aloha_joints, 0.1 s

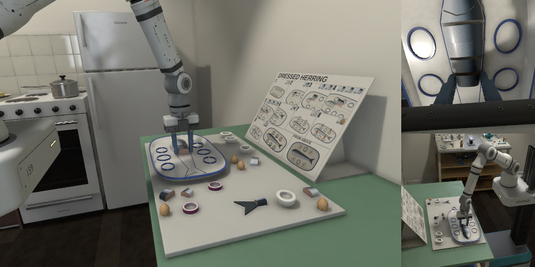R joints -30 51 105 0 23 -59, 512 264 35, 1 1 -100, 100 -2 1, 41. Torso joints 590. Camera 350 -506 327, 27 92 -29, 95 -29 -4
[-0.528, 0.895, 1.829, -0.003, 0.406, -1.023, 0.37, 0.590]

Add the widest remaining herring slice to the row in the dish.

[-0.529, 0.900, 1.824, -0.002, 0.405, -1.022, 0.51, 0.590]
